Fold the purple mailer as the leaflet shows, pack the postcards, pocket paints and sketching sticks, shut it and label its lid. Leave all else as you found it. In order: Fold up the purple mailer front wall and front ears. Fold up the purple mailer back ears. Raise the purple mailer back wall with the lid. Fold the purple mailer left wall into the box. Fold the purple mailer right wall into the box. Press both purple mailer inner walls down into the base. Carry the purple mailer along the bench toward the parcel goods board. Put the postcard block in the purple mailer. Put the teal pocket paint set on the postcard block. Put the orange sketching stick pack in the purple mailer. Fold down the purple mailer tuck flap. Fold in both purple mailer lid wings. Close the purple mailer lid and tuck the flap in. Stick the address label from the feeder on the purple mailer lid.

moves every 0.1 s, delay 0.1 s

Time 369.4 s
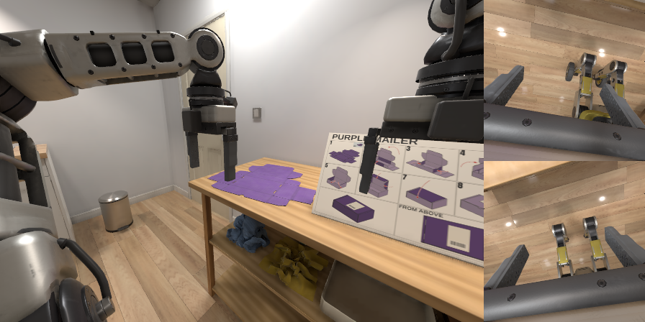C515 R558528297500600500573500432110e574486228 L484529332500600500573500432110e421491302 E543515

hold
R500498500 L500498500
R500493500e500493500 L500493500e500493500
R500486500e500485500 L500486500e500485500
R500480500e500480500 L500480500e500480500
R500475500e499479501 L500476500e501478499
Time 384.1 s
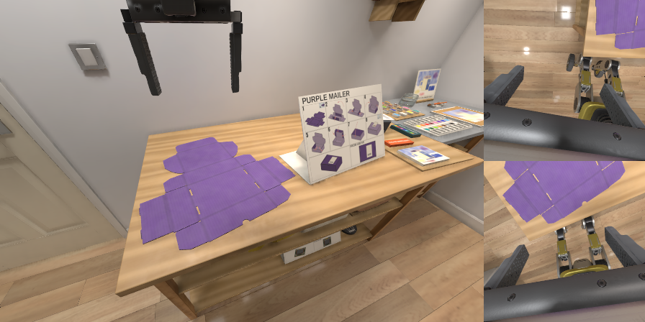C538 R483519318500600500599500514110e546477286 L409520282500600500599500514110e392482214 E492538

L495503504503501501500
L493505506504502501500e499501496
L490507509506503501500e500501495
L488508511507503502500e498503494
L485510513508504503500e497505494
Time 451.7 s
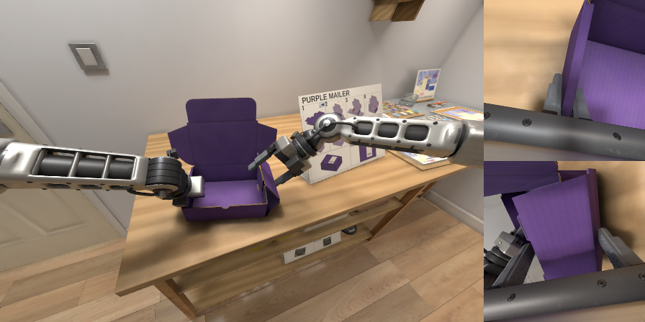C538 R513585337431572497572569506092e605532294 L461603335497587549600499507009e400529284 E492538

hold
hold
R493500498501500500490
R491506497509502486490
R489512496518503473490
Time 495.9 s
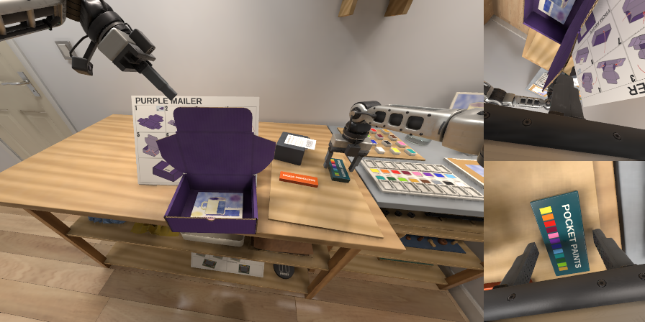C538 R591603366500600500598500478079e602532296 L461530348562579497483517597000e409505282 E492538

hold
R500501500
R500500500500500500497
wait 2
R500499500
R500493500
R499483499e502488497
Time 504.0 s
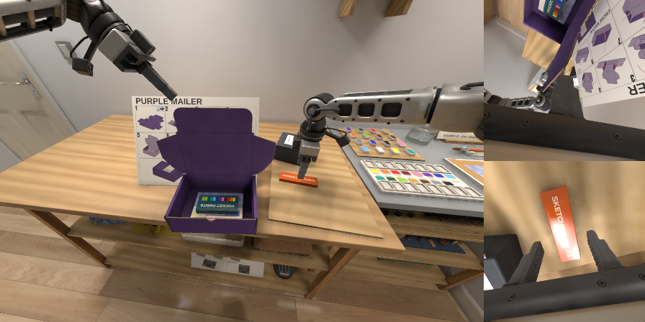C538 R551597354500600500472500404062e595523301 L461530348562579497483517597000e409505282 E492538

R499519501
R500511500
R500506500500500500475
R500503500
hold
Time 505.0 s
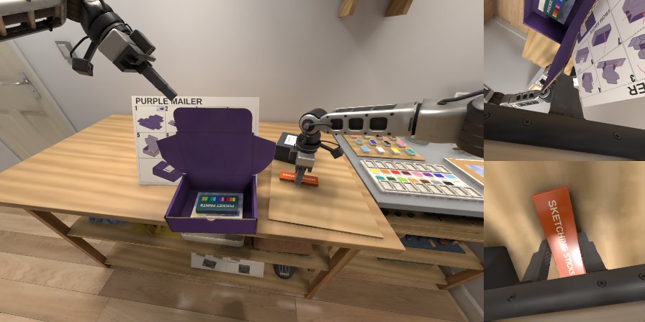C538 R550601354500600500472500404039e594524301 L461531348562579497483517597000e409505282 E492538

R500456494500499500500e507478491
R498451484500497500500e511477487
R497455473500496500500e515479483
R495468460500496500500
R490483451500495500500
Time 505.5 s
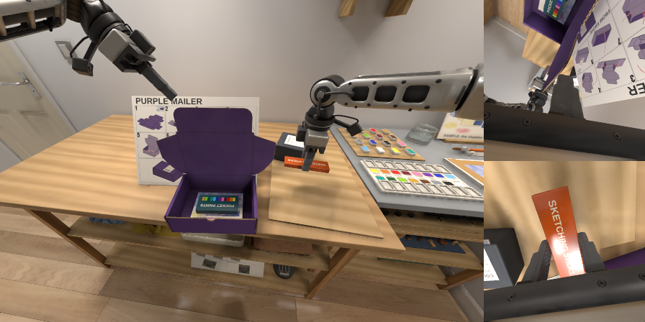C538 R549579343500600500477500403039e601514294 L461530348562579497483517597000e409505282 E492538

R475495455499495500500
R458502465499495500500
R447506477499495500500e470491520
R444507485499495500500e461491524
R444506491500496500500e456494524
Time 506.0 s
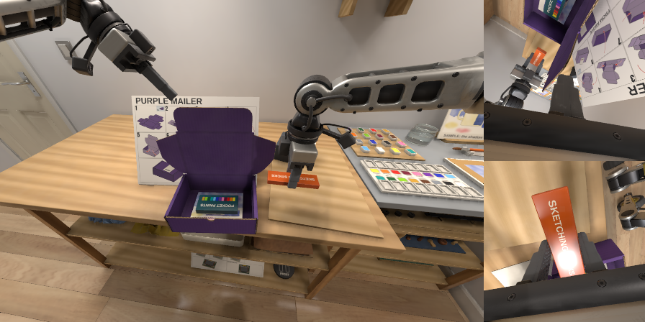C538 R524579326500600500487500401039e592510299 L461530348562579497483517597000e409505282 E492538

R445506495500496501500e454497522
R448506498500496501500
R450505500500496501500
R454505500500496500500
R457504501500496500500
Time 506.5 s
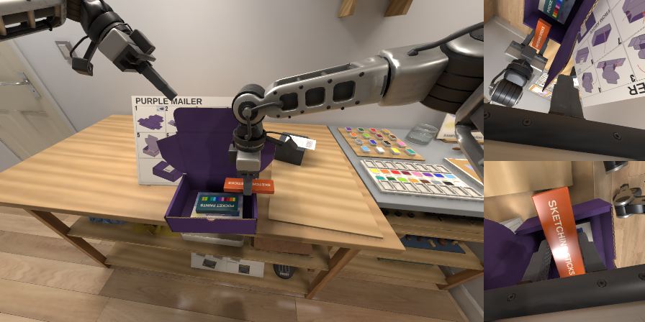C538 R500582325500600500494500400039e568510308 L461530348562579497483517597000e409505282 E492538

R462503502
R467503502500498501500
R473503501
R479502501
R488501501
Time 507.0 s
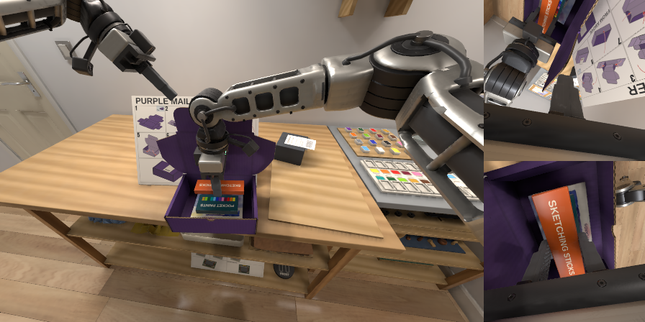C538 R483584326500600499497499400039e552513310 L461530348562579497483517597000e409505282 E492538

hold
hold
hold
R500511501
R500523500
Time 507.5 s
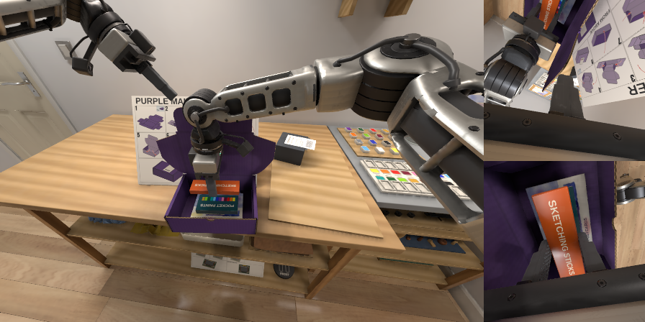C538 R482585326499600500497500400039e551514311 L461530348562579497483517597000e409505282 E492538

R500529500e496510502
R500526500e495509502
R500519500
R500512500
R500506500
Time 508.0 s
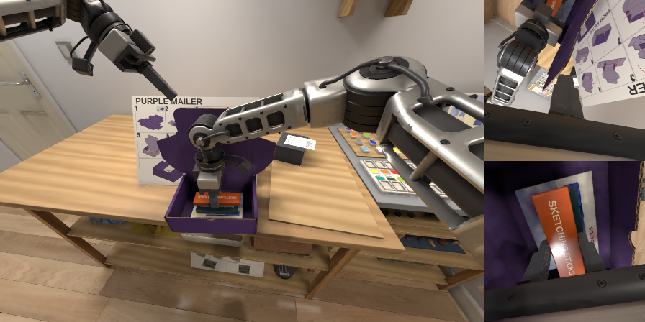C538 R482598326500600500497500400039e549519312 L461531348562579497483517597000e409505282 E492538

R500503500500500500517
hold
R500501500
hold
hold
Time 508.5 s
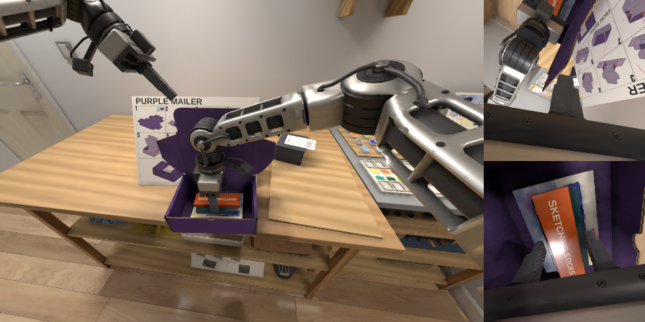C538 R482599326500600500497500400056e549520312 L461531348562579497483517597000e409505282 E492538

hold
R500488500 L521503500500499500500
R503476500 L539506500500498500500
R516468499500500502500 L538508499
R531468498500499505503 L524508497
R545475497500498510500 L511507496
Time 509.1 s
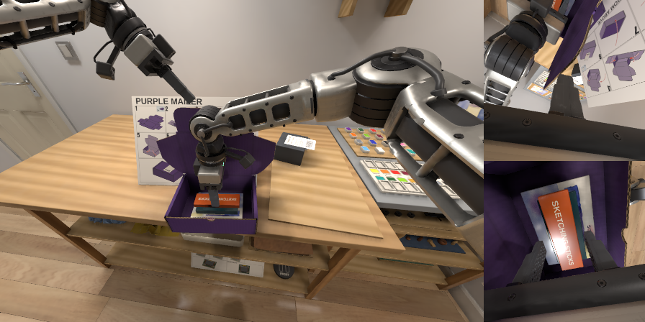C538 R489587326496600500497500400058e559514310 L475534348562579498481517597000e412505284 E492538

R555485496499497514500 L504505494
R561493496499496515500 L500504484501501500500
R562497497499496516500 L500505473502503501500
R562497501498496516500e573520457 L499507468503504501500
R559493508498497515503 L500510470504506500500e478499482
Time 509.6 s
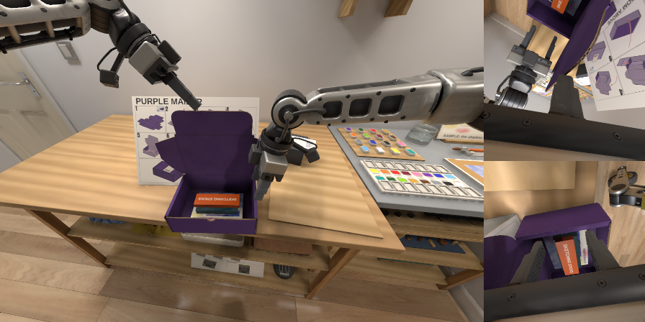C538 R520582324468595497505499400059e602520295 L475535338562579499484514598000e404504278 E492538

R546485522499497515500 L500514474506509500500
R531479535499497515500 L500519478507511501500
R512477542499497514500 L500525486507511501500
R497477542499497512500 L500531493506510501500
R488479539499497510500 L500534501
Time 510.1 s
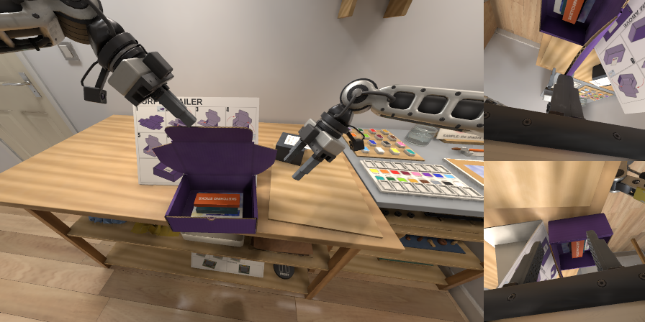C538 R534572339446584494510499400062e609525289 L475540328562579499499502600000e396507273 E492538

R486482533500498508500 L500530505501502500500
R487485525 L500528507
R489489520500500501500 L500527509
R493494512 L500524513
L500520516
